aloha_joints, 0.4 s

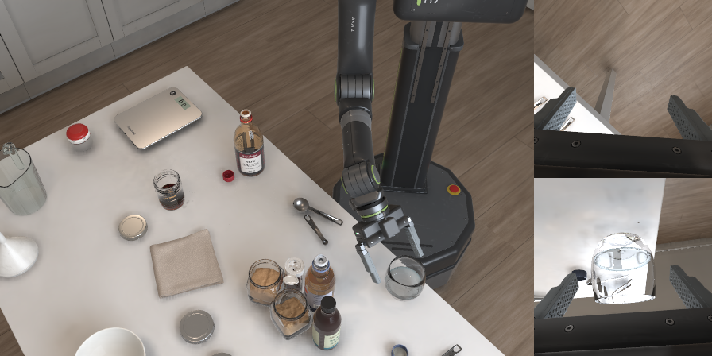R joints 16 -2 79 27 -59 -42, 606 -102 70, 54 45 -71, -64 77 0, 110. L joints 46 10 65 12 -110 7, 641 235 195, 0 0 -100, 0 100 0, 110. Torso joints 806. Camera 1276 -253 1168, -62 -12 -77, -13 99 -5
[0.807, 0.179, 1.135, 0.213, -1.920, 0.127, 1.00, 0.287, -0.031, 1.375, 0.480, -1.025, -0.742, 1.00, 0.806]

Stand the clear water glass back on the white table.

[0.808, 0.179, 1.132, 0.212, -1.919, 0.126, 1.00, 0.208, 0.019, 1.660, 0.493, -1.220, -0.657, 1.00, 0.806]
